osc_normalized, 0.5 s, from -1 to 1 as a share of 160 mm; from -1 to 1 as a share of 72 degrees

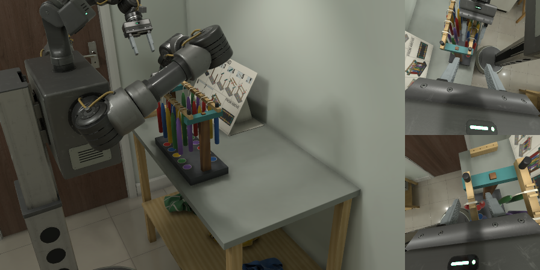R 422 168 268, 3 63 -78, 100 -4 0, 58. L 417 302 402, -2 -62 -79, -100 5 -1, 58. Base. Camera -143 -1255 904, 40 78 -48, 88 -48 -4

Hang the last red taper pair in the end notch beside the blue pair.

[-0.016, -0.108, 0.344, 0.000, 0.000, 0.000, -0.06, 0.000, 0.000, 0.000, 0.000, 0.000, 0.000, -0.05, 0.000, 0.000, 0.000]
